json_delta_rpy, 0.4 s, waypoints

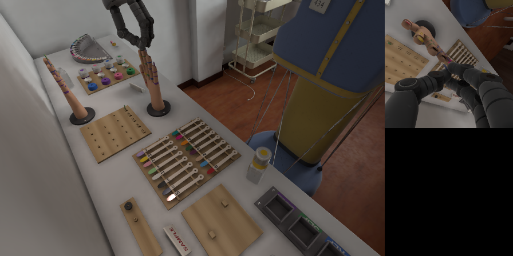R 675 -275 1084, -12 39 -91, -68 64 37, 0, tips 0 -7 176, 15 7 178, -15 4 177. Base. Camera 853 331 1365, -32 -58 -75, -85 53 -5

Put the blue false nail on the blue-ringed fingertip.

{"arm": {"position": {"x": -6.5, "y": -2.0, "z": -16.4}, "rotation": {"roll": 0.5, "pitch": 0.9, "yaw": -0.2}, "thumb": {"thumb_x": 0.0, "thumb_y": 8.8, "thumb_z": -4.0}, "index": {"index_x": 0.0, "index_y": -8.7, "index_z": -3.9}, "middle": {"middle_x": 0.0, "middle_y": -6.6, "middle_z": -2.9}}}
